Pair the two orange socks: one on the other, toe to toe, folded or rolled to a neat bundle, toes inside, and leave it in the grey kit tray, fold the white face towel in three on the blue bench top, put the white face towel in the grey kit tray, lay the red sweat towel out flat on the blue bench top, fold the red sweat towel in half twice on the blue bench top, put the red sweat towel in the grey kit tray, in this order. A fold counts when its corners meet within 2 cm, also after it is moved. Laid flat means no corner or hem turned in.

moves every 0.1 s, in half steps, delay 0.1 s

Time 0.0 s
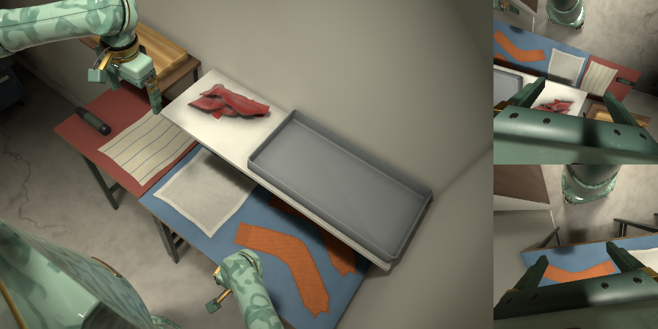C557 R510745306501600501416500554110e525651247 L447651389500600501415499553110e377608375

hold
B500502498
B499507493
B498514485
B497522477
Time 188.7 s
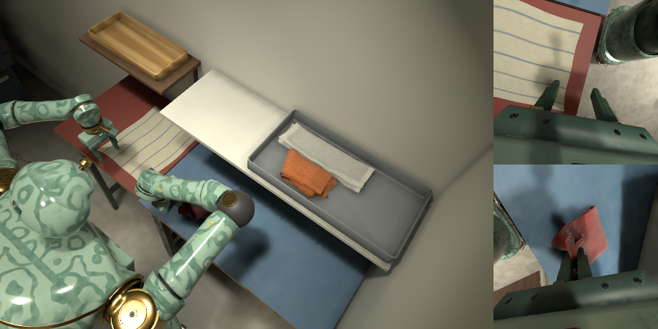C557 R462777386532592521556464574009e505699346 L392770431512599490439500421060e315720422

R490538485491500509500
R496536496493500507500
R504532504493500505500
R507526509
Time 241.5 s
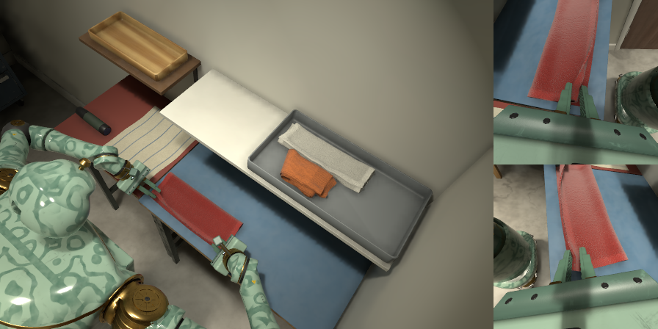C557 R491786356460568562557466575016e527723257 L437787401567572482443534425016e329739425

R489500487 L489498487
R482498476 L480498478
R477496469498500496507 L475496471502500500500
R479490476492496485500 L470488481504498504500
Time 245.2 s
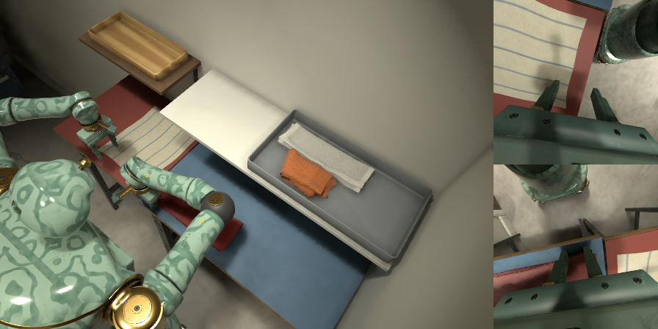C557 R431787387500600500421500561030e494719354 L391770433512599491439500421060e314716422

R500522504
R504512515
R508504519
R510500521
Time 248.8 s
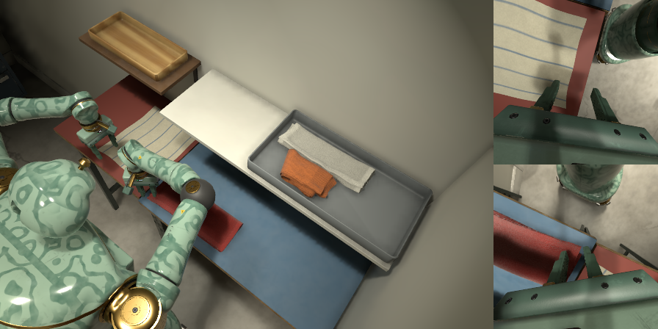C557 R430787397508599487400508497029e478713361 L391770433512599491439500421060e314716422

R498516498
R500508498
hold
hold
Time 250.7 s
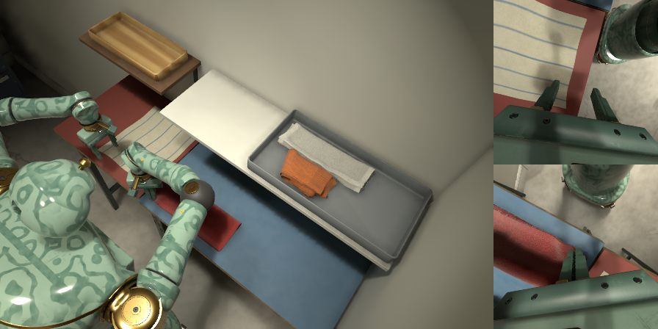C557 R434788399508599487400508496003e480712360 L391770433512599490439500421060e314716422

R523470525499508508500
R525476527499510510500
R520484524499510508500
R512492517501508506500
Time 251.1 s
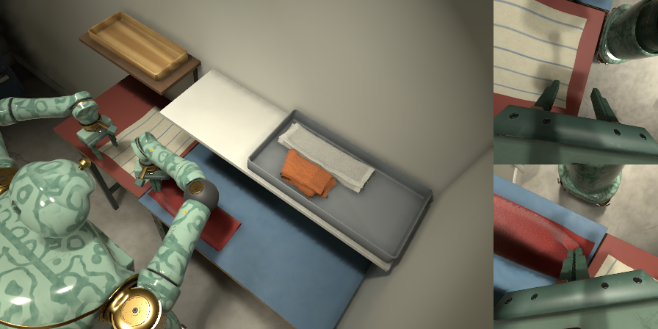C557 R438782404502599485400502502003e483710359 L391770433512599491439500421060e314716422

R500504504
R489514493500500502500
R483520488500498500500
R483524488500498500500
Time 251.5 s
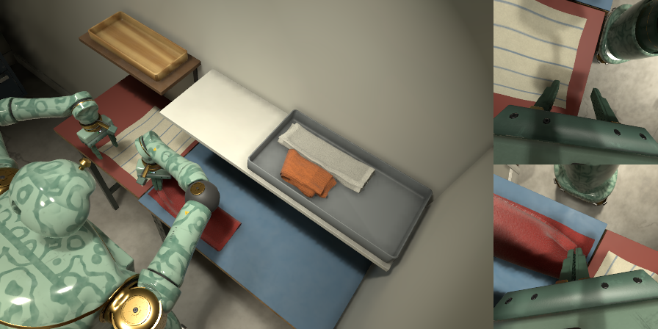C557 R437785404500599486400500503003e483712359 L391770433512599491439500421060e314716422

R485522488
R487520491
R491514493
R495510493
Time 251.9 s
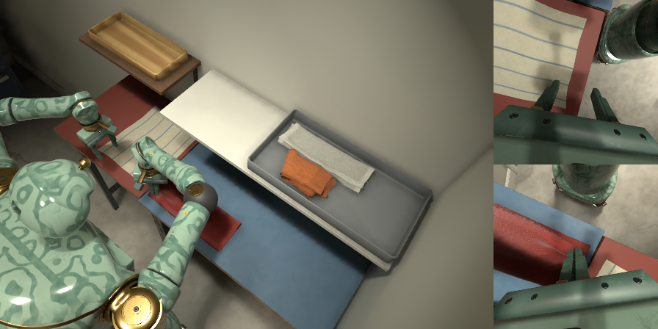C557 R434789402500599486400500503003e482715359 L391770433512599491439500421060e314716422

hold
hold
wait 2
R498500500500500500510
R496500500500500500514
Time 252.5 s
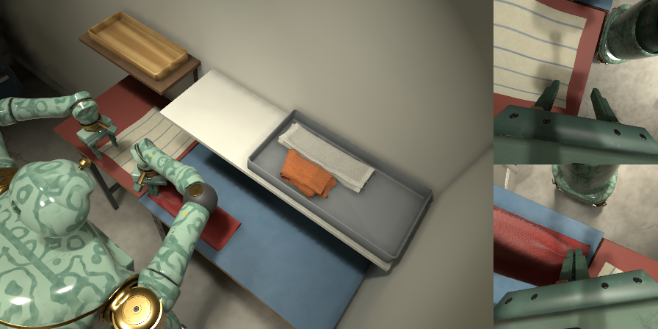C557 R434790402500599486400500503007e482715359 L391770433512599491439500421060e314716422

R492500499
R490500501500500500510
R488500501
R488500499500500502509
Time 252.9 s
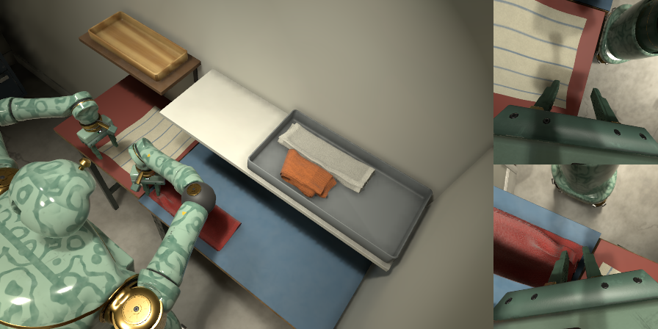C557 R432790402500599486400501503035e480715360 L391770433512599491439500421060e314716422

R490500499
R492500499
R492500499
hold
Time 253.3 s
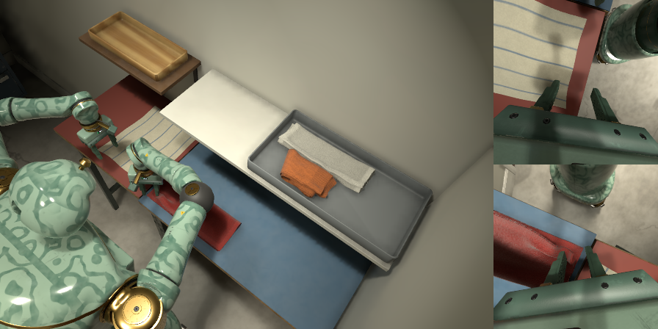C557 R430790402500599486400500503036e479716360 L391770433512599491439500421060e314716422

R500490500
R500478500500500500506
R502468500502502498500
R504464500504508496500
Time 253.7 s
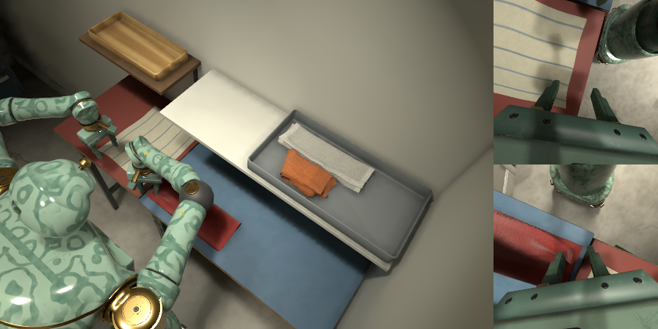C557 R430786402500599486400500503042e479713360 L391770433512599490439500421060e314716422

R509472507513520491500
R515486512522534486500e517492494
R519496514526540485500
R519498514528542485500
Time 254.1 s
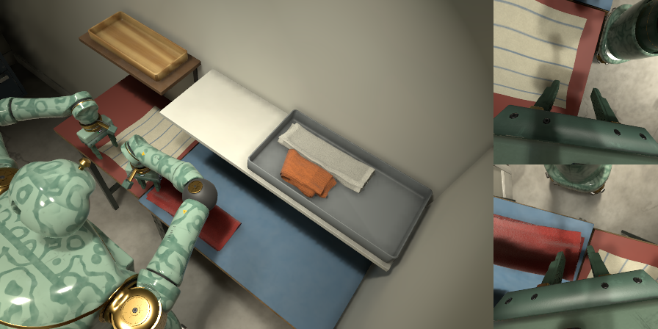C557 R433782404507600499404507525042e483710359 L391770433512599490439500421060e314716422

R519498514528544483500
R519498512528542483500
R515498510524536484500
R511498507517528490500
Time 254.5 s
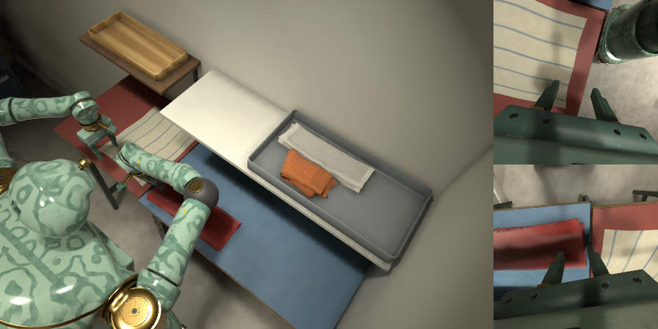C557 R437782407522596516418509557042e482708359 L391770433512599490439500421060e314716422

R506498505511516495500
hold
hold
R498512500500500498500
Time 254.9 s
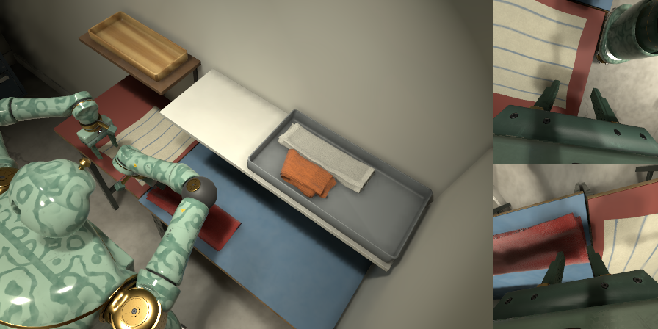C557 R438781408524595518421508561042e481708360 L391770433512599491439500421060e314716422

R494524499
R492534497
R492538497
R496528500
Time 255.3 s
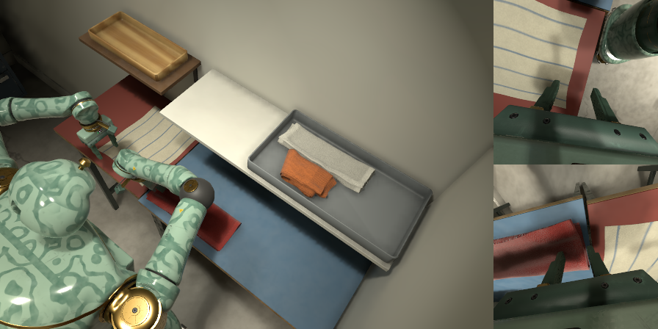C557 R436788408525595518421509561042e479712360 L391770433512599491439500421060e314716422

R498516500
hold
hold
R500500498
hold
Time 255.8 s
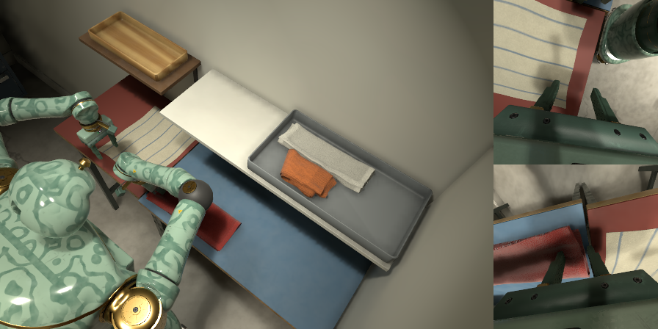C557 R436791408525595518421509561042e479713360 L391770433512599491439500421060e314716422

hold
R500502500
R502502498500500500479
R507502495
R513502489500500500465
R517502488
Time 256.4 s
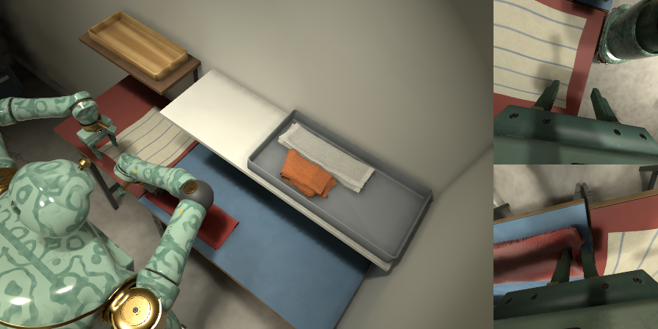C557 R437790407525595518421509561009e480713360 L391770433512599491439500421060e314716422

R517504488
hold
hold
hold
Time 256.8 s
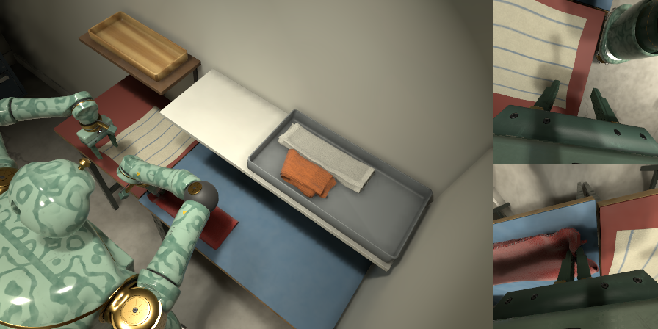C557 R439790405525595518421509561007e482712359 L391770433512599491439500421060e314716422

R504490496
R511476491502502502500
R520462486503502506500
R526450481505500509500
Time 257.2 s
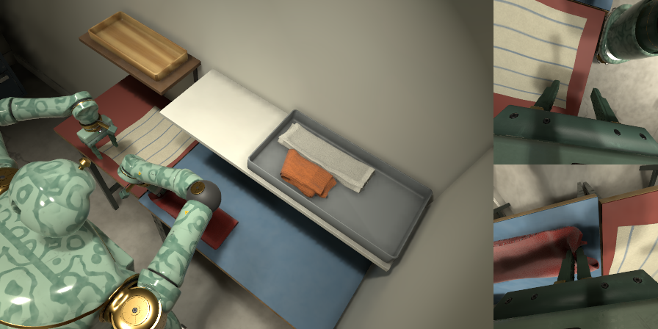C557 R442786404523595520421506561006e487709358 L391770433512599490439500421060e314716422

R533448473507500509500
R542450468509502511500
R550458461512502515500
R557466454514500520500
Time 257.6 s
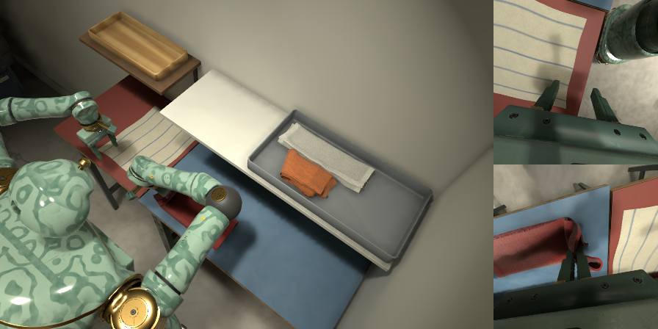C557 R452774396512595528422492562006e503703348 L391770433512599490439500421060e314716422

R562472450514500522500e599510406
R564476449516500520500e590518395
R564486449516500520500
R564496447516500522500
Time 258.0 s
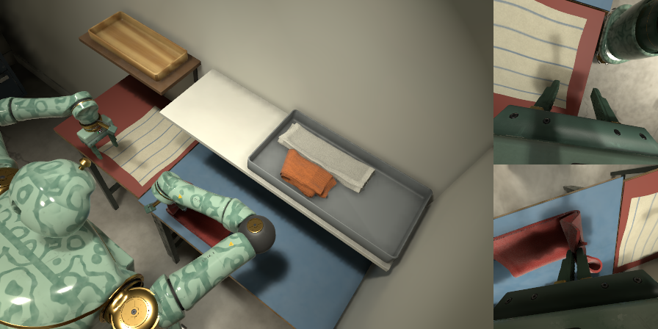C557 R464770386499593538424475560006e523706325 L391770433512599490439500421060e314716422

R562506448516500522500
R557510454516502518500
R544508465511502513500
R529506477507500509500
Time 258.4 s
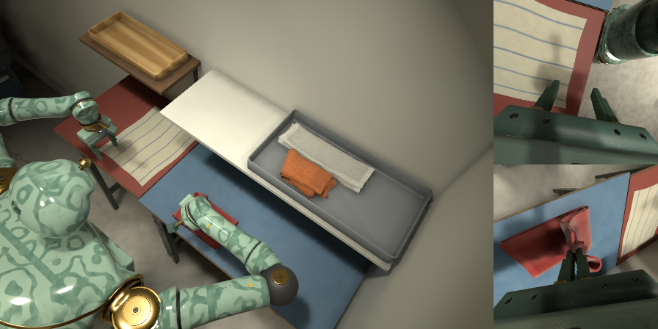C557 R476771376487587548429458556006e532713299 L391770433512599490439500421060e314716422

R513502489504500504500
R504500496
hold
R500500500
hold
